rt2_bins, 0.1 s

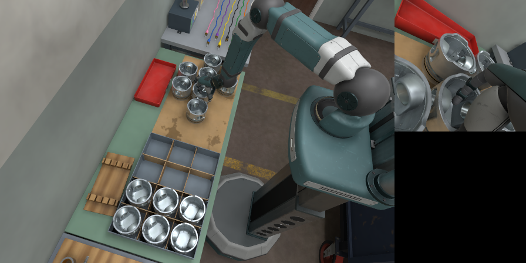R 457 -320 77, -6 -4 -100, 82 -57 -2, 81, tips 15 -1 124, 21 65 125, 4 125 121. Base. Camera 391 491 1069, 3 -51 -86, -96 -27 12

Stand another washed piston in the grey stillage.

0 128 128 128 128 128 128 83 128 138 128 128 132 128 128 105 131 128 128 128
